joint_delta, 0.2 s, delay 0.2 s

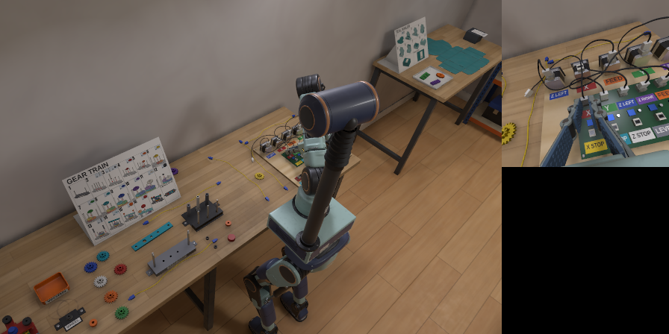R joints 28 52 -33 125 114 60 -155, 419 -312 54, 68 2 -74, 3 -100 1, 16. Torso joints 394. Base. Camera -479 892 1384, 49 -51 -71, -65 -76 9

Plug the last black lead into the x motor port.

R500501500500500500500515 B500500500
